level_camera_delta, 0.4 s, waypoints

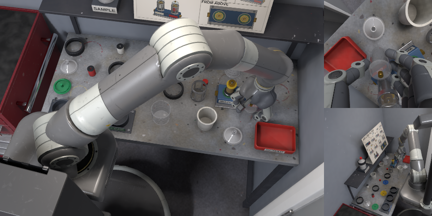R 296 1098 540, -1 100 1, -63 -2 78, 43, tips 0 -30 176, 30 24 177, 0 36 179, -30 23 177. Base. Camera 1199, -1 90 45, 100 1 0

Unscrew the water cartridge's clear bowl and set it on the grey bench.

R500504500500500501485t500510497i500500500m500485497r500500500 B500500500
